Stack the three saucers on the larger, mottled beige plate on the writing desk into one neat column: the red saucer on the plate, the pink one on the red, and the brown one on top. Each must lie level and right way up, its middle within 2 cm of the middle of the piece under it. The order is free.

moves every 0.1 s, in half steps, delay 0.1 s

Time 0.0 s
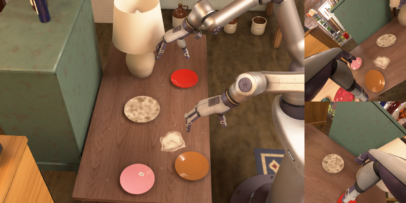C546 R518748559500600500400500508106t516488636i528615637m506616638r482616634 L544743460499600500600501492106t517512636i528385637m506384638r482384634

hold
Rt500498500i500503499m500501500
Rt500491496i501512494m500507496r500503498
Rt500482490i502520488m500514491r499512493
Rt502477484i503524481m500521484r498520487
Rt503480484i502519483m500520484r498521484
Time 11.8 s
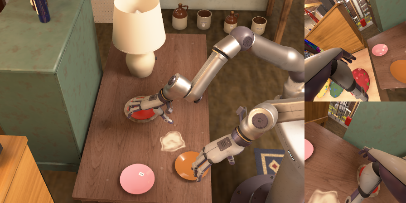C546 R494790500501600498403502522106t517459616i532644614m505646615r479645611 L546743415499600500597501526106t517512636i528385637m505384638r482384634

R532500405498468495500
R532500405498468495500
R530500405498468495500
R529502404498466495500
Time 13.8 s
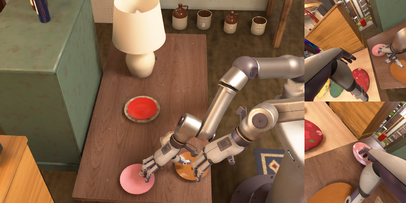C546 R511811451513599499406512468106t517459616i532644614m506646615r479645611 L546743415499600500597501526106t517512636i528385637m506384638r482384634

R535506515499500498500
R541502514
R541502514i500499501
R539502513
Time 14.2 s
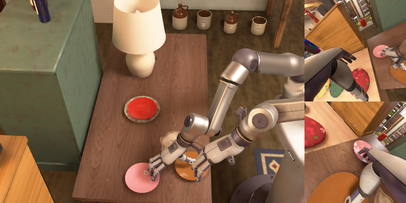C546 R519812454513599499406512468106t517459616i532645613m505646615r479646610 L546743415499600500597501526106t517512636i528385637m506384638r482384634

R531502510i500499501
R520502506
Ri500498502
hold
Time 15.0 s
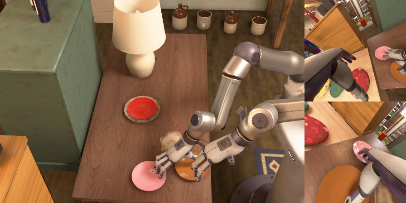C546 R524810456513599498406512468106t517459616i532644615m505646615r479646611 L546743415499600500597501526106t517512636i528385637m505384638r482384634

R458454488501502502500i500501499
R436466480500502509500
R421482476498504516500
R411496477499506518500
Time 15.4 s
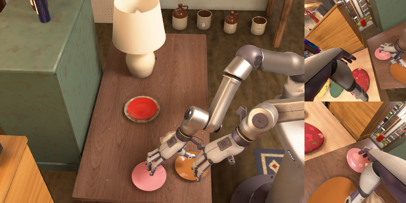C546 R513802452509600498405508469106t517459616i532644615m506646615r479646611 L546743415499600500597501526106t517512636i528385637m506384638r482384634

R412502476498506516500
R417512476498504514500
R430518481499502512500
R453524488
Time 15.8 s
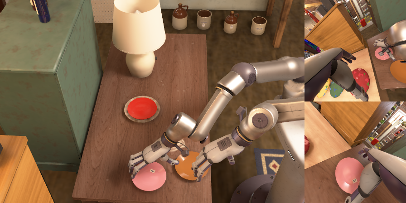C546 R497803448500600496404499472106t517459616i532645614m506646615r479646611 L546743415499600500597501526106t517512636i528385637m506384638r482384634

R477524493
R489516496
R496506500499500503500
hold
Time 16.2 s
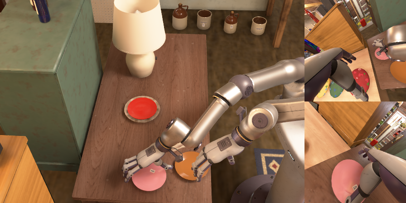C546 R491807446498600496404497472106t517459616i532645614m505646615r479646611 L546743415499600500597501526106t517512636i528385637m505384638r482384634

hold
R502510499t500501500i500497503m500497503r500497503
R504518500501502502500t500507505i499491508m500492508r501492508
R504520500t500510509i499488511m500488511r501489511
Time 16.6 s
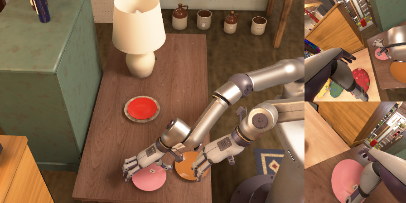C546 R491809446497600496404496473106t517459616i532643616m506644616r479644612 L546743415499600500597501526106t517512636i528385637m505384638r482384634

R504516500498500501500t500512510i499488510m500488510r501488510
R502512499t500510508i499489509m500488509r501488510
Rt500509506i499488509m500488509r501488509
Rt500503504i499489508m500489508r501489508
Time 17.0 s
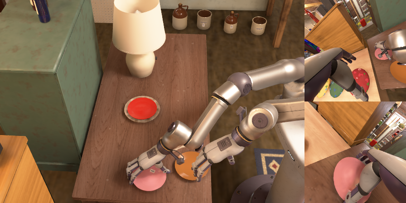C546 R492812446496600495404495473106t517471626i530628629m506629629r481629625 L546743415499600500597501526106t517512636i528385637m505384638r482384634

Rt500494496i499488507m500489507r501488507
Rt500495496i500498500m500500499r500495503
Rt500501499i500500499m500502498
Rt500507503i500499499m500502497
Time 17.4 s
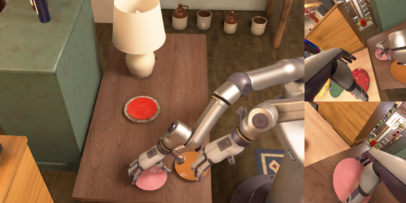C546 R492812446496600495404495473106t517468624i529620635m505622634r482618633 L546743415499600500597501526106t517512636i528385637m506384638r482384634

Rt500508505i500495502m500497501r500499500
Rt500504502i500497501m500497501
Rt499503501i500495502m500497502r500498501
R500498500t499505502i500494503m500496502r500497501
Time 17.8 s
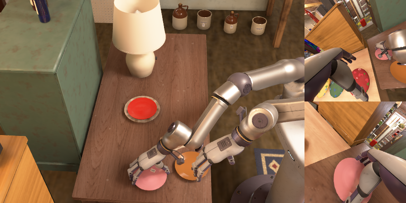C546 R492812446496600495404495473106t517474628i529620634m506622634r482618633 L546743415499600500597501526106t517512636i528385637m505384638r482384634

R500484500t499506502i500493503
R499464503t500506502i499492503m500495502r500497500
R498442516t500507502i500492503m500494502r500497500
R496432535500502500500t500507503m500495502r500497500
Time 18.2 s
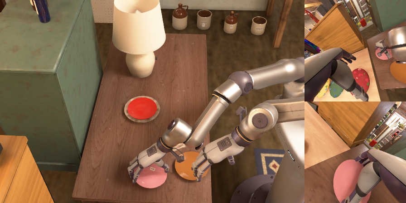C546 R492807447496600495404495473106t517480630i528613637m506618636r483614634 L546743415499600500597501526106t517512636i528385637m505384638r482384634

R493444562500508500500t500508503i500495502m500494502
R491462583500514500500t500498501i500499500m500501501
R495482562500512500500t500501503i500501500m500497501
Rt500505504m500498500
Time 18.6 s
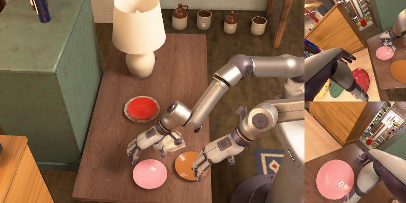C546 R490796460495600495402494480106t516484633i528609639m505614638r483612634 L546743415499600500597501526106t517512636i528385637m506384638r482384634

Rt500501500i500499500m500498500
R500500500t500499499i500501500
Rt500505502i500500499m500499500
Rt500506502i500502499m500501499
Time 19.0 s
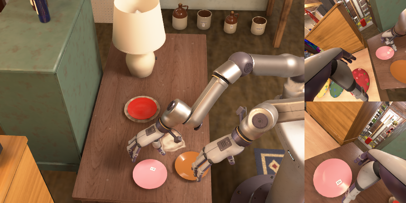C546 R490796461495600496402495481106t516484634i528611638m505612638r483612634 L546743415499600500597501526106t517512636i528385637m505384638r482384634

R500502496t500495498i501511495m500511495r499510495
R501506493500502500500t498479489i503523487m500526485r497525485
R501510488t501472483i504531478m500526483r497527483
R502510486500502500500t501478484m500523482r498523482
